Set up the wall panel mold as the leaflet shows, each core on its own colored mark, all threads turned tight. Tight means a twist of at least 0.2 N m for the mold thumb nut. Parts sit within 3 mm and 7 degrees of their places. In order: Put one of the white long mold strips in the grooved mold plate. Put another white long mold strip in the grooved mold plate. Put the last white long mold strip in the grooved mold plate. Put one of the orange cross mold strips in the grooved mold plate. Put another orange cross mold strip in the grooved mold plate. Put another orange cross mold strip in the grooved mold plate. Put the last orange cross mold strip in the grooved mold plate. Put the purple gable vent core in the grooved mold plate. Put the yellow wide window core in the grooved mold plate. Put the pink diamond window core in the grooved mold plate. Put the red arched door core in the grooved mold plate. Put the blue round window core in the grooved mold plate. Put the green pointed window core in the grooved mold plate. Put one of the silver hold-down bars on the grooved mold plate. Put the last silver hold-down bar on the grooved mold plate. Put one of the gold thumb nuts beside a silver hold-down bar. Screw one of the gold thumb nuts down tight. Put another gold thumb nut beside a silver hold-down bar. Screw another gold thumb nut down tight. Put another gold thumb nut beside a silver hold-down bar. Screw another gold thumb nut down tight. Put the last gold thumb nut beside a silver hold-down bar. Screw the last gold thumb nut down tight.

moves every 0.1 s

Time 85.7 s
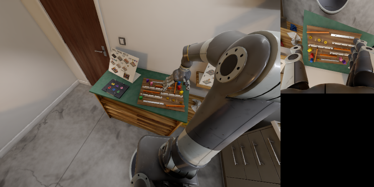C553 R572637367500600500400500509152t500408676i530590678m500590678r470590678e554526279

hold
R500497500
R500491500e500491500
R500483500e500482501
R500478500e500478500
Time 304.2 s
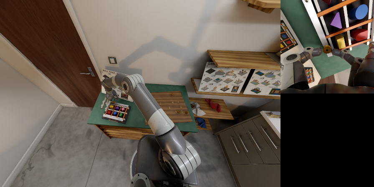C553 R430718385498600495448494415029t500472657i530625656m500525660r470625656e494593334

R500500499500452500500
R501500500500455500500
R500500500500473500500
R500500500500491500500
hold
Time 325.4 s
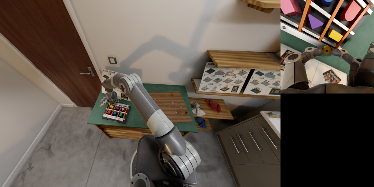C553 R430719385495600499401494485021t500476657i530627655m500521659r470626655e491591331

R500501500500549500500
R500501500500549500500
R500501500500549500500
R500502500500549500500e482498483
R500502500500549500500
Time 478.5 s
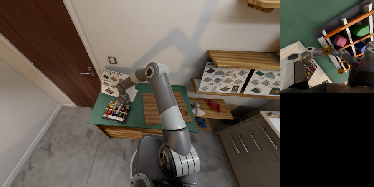C553 R461720377495600496429494430020t500476657i530620661m500520659r470616665e525581342

Rt500513493i500492506m500479489r500494504
Rt500514493i500492506m500478489r500496503
Ri500492506r500496503
Ri500505496r500505496
Ri500510492r500507495
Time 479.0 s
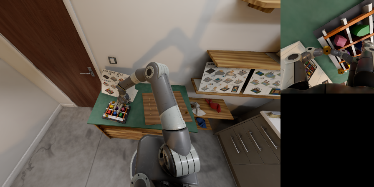C553 R461719377495600496429494430020t500476657i530614666m500520659r470612667e525581342

Rr500505496
Ri500510492r500505496
Rr500505496
hold
Ri500502498
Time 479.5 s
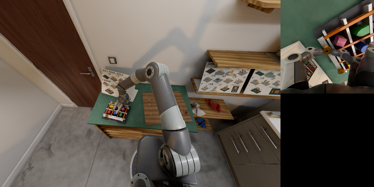C553 R461719377495600496429494430020t500476657i530625656m500520659r470617664e525581342

hold
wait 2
R501502499499511500500
R501502499499522500500
R500502499500526499500
R501503499500524499500
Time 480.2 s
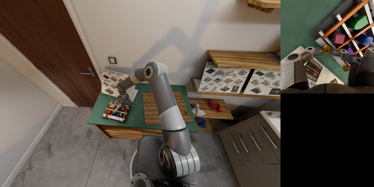C553 R461719377495600497413494450020t500476658i530626656m500520659r470617664e522579341

R501503499500515500500
hold
hold
Rt500511495m500483492r500504497
R501503499t500504499i500501500m500494498r500501499
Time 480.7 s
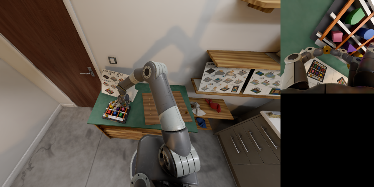C553 R461719377494600498408494461020t500476657i530626656m500519659r470618663e522578341

R501502499t500499500m500501500r500499500
Rt500498500m500502500
R500501499t500496500i500500501m500503500r500499501
R500499499500501500500t500495500i500498503m500504500r500497503
R500492500t500493501i500499501m500508501r500503498
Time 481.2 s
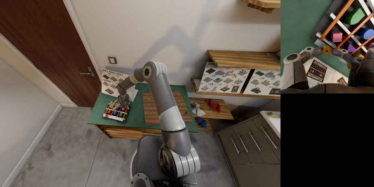C553 R461719377494600498408494462026t500473657i530626656m500522659r470617664e522578340

R503484500t500496500m500506501r500505495
R516480498i500501499r500506494
R532482496
R544488495r500507494
R549495495499500500500r500507494e535486497
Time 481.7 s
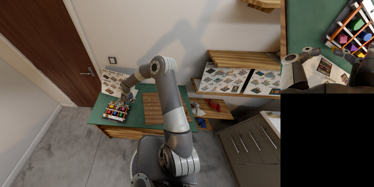C553 R474710376494600499408494462035t500469657i530625656m500528660r470618663e531568337

R551499495499501500500
R552500495
R552500494500502499500
R552500494r500502498
R552501495499502500500
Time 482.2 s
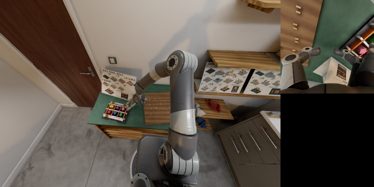C553 R502710372494600499407494465036t500469657i530625656m500528660r470623659e549561333

R552500495499503500500r500502498
R552500494500503499500r500503497
R551500494500503499500
R551500494
R552500495500503500500
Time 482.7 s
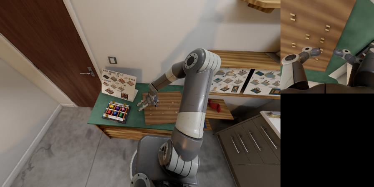C553 R531710369494600499405494469036t500469657i530625656m500528660r470622659e566557328

R552500495500504500500
R552500494
R552500494500503499500
R552500495500504499500
R551500495500503500500
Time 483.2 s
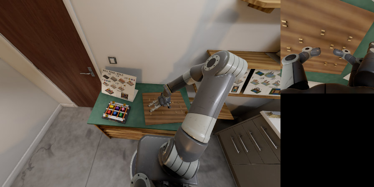C553 R560710366495600499403495475036t500469657i530625656m500528660r470622659e582556319

R551501495500503500500
R552501494499503499500
R551500494499503499500
R551499495
R552500494500502500500
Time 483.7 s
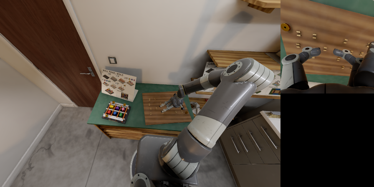C553 R588710363495600499402495480036t500469657i530625656m500528660r470622659e598558310

R552500494500503500500
R551501495
R550503495500501499500
R549506494
R542513495
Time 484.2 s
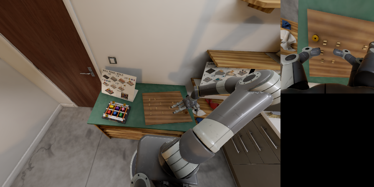C553 R617712360495600499402495482036t500469657i530625656m500528660r470622659e611564301

R532521496
R518521499
R506515500
R501507500
hold
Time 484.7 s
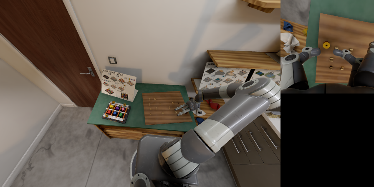C553 R626720359495600499402495483036t500469657i530625656m500528660r470622659e617572302

R500500500
hold
R499501500
R499507499500499500500
R500514498500498500500
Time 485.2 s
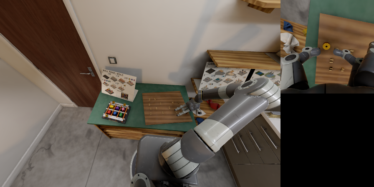C553 R626723359495600499402495482036t500469657i530625656m500528660r470622659e617573303

R500516499
R500514500
R500512500
R500510500
R500507500
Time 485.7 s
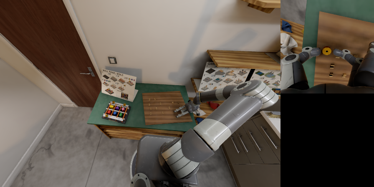C553 R626730359495600499402495481036t500469657i530625656m500528660r470622659e618578305

R500504500
hold
hold
R499501500t500504500m500496500r500503497
Rt500505500m500495500
hold
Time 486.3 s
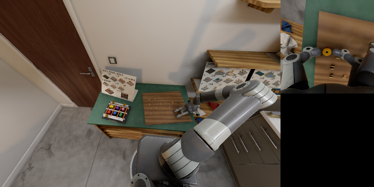C553 R626730359495600499402495481029t500472657i530625656m500524660r470622660e618579306

R500501500500499500500t500504500m500495500r500503497
Rm500495500
R500500500500501500500t500502501m500495500
Rt500500499i500499501m500497499r500503497
Rt500506497i500494505m500489494r500500499
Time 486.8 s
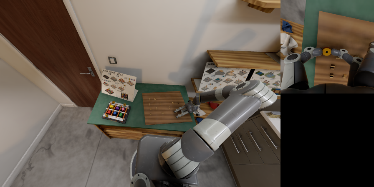C553 R626730359495600499402495481024t500474657i530625657m500521660r470621661e618579306

R500501500t500511494i500493506m500481488r500497503
Rt500513494i500493506m500479488r500494505
Ri500505495r500505496
hold
hold
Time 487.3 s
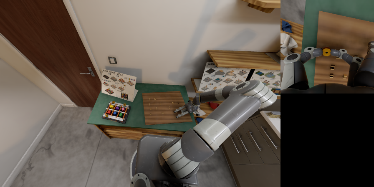C553 R626731359495600499402495481020t500475656i530624657m500519658r470621661e618579306

Rr500505496
Ri500501500r500505496
Rr500505496
hold
hold
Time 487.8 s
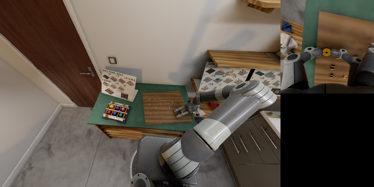C553 R626731359495600499402495481020t500475656i530626656m500519658r470626656e618579306

hold
hold
R500495500
R499489500500499500500
R499483499
R495480499
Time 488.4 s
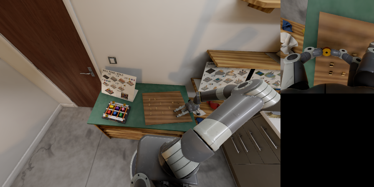C553 R626726359496600499402495480020t500475656i530626656m500519658r470626655e617576304

R481480497
R464482496
R453488495500499500500
R448494494500497501500
R448498493500491501500
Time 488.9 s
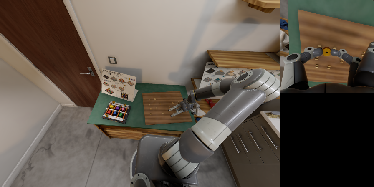C553 R606718356495600499402495478020t500475656i530626656m500519658r470626655e608564306

R449499493500485500500
R447499493499480500500
R447499494499478501500e479494514
R447499494500476501500e479495514
R448499494500474500500e475495515
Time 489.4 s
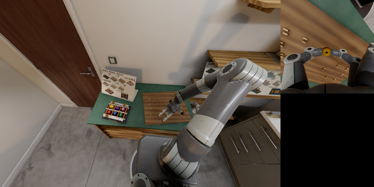C553 R577718352496600497418495444020t500475656i530626656m500519658r470626655e594559315

R447499494500472500500
R447499494500471501500
R448499493500470501500
R448499493499469500500
R447499494500468500500
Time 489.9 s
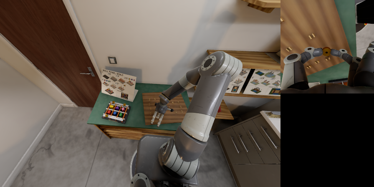C553 R547717349498600495462495408020t500475656i530626656m500519658r470626655e578558324

R447499493500468500500
R447499493500468500500
R448499493500469500500
R447499494500469501500
R448498494500470501500
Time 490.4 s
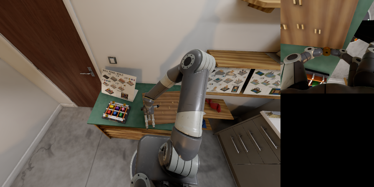C553 R518717345501600495523495403020t500475656i530626656m500519658r470626655e560560331

R448498493500472500500
R447499493500473500500
R447499493500474500500
R448499493500476500500
R448499493500479501500
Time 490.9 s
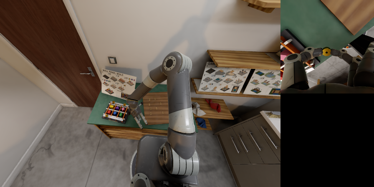C553 R489716341504600496568495427020t500475656i530626656m500519658r470626655e542566336

R448499493500482501500
R447498494501486500500
R448499494501491500500e467515504
R453499494500496501500
R460499495500499501500
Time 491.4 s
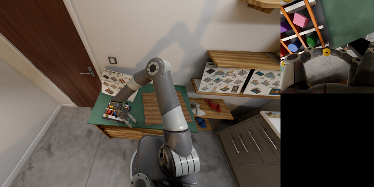C553 R461716338504600497583495444020t500475656i530626656m500519658r470626655e525574339

R471499496
R481499497
R492499499
hold
hold
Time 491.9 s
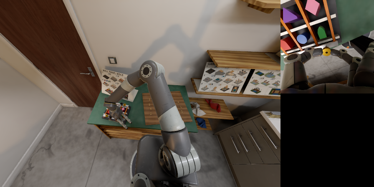C553 R452716337504600497583495444020t500475656i530626656m500519658r470626655e518576338

hold
R501504500
R501509501
R501508501
R501505500
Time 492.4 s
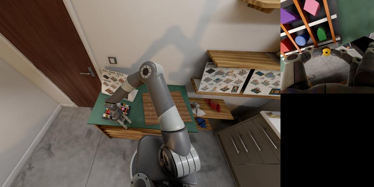C553 R452719337504600497583495445020t500475656i530626656m500519658r470626655e518578339

R500503499
R500502499
R500502500
R500503500
hold
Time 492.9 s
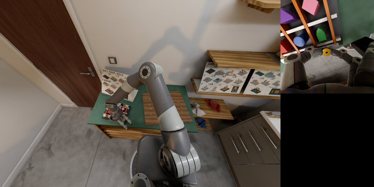C553 R452720337503600497583495444020t500475656i530626656m500519659r470626655e517579339

hold
R500501500500521499500e493494494
R500501499500542499500e482485485
R500501499500550500500e483484484
R499500500500552500500
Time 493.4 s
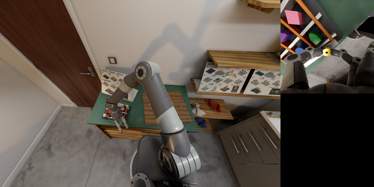C553 R452720337502600496545495411020t500475656i530626656m500519658r470626655e512574335

R499500500499552500500
R499501500500552500500
R500501500500552500500i500501499
R499501500499552500500
R499501500499552500500
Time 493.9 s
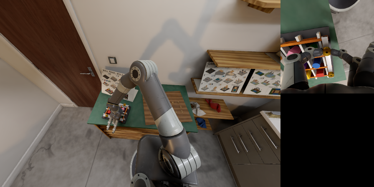C553 R451720337497600496448495415020t500476656i530626656m500519659r470626655e507569329

R499501500500553500500i500502498
R499500500500554500500
R499500500500555501500
R499500500500555501500
R499500500500554500500
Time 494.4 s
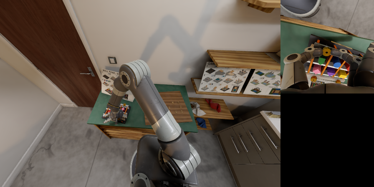C553 R451720337494600500400494503020t500475656i530627655m500519659r470626655e497564319

R499500500500554500500
R499500501500554500500
R500500501500554500500
R500500500500554500500
R500500500500554500500
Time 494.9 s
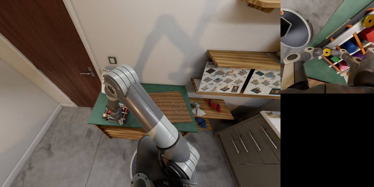C553 R451720338497600504453495588020t500475656i530627655m500519659r470626655e486562307

R500500500500554499500
R500500500500554499500
R500500500500554500500
R500500500501554500500
R500500500501554500500
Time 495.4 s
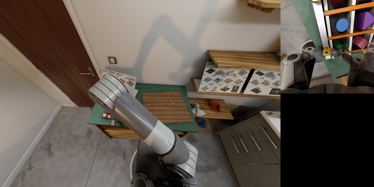C553 R452720338503600504554495584020t500475656i530627655m500519659r470626655e476564295

R500500500500554500500
R500500500499554500500
R499500500500541499500
R499500500500519499500
hold
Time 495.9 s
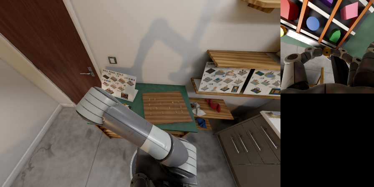C553 R452720338505600501598495519020t500476656i530627655m500520659r470626655e469568288

hold
R499495500t500508496i500501499m500484492
R498490500500495499500t500503499m500494498
R498491500500476499500t500499499i500501500m500500499
R499493500500455500500t500498499m500501498
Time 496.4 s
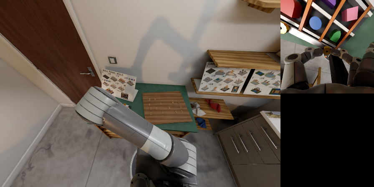C553 R452718338506600502594494534021t500476656i530627655m500520660r470626655e471566287

R500499499500446500500t500496500m500502499
R500500500500444500500t500498500m500502500
R500500500500445499500t500499501i500499501m500503501r500499501
R500499500500446500500m500503501
R500500500500446500500t500500502i500498502
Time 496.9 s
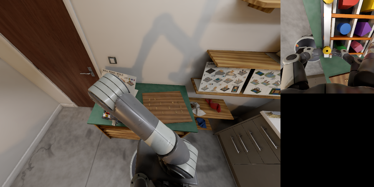C553 R451717338501600506517494598027t500473656i530626655m500523660r470626656e480561297

R501500500500446500500r500499501
R500500500499446500500t500500501
R500499500499446500500
R500500501500447500500m500501500
R500500500500446500500
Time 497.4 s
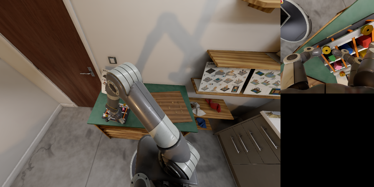C553 R451717338496600504422494563028t500473658i530625657m500524660r470625656e490560309

R501500499499446500500
R501500500499447500500
R501500501500446500500
R500500500500446500500
R500500499499448500500
